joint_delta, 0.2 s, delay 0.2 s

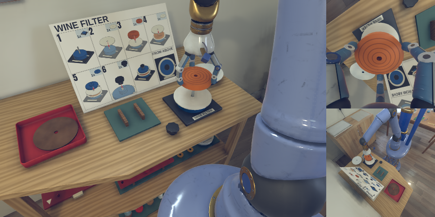R joints 35 17 6 109 -2 54 -52, 421 -212 135, 1 -1 -100, 92 40 0, 103, tips 0 -63 147, 51 28 147, -50 27 147. Torso joints 453. Base. Camera 64 228 526, 54 -46 -70, -65 -76 0

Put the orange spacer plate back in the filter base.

R500506500504500493500485t500511501i486490499m512492499 B500500500
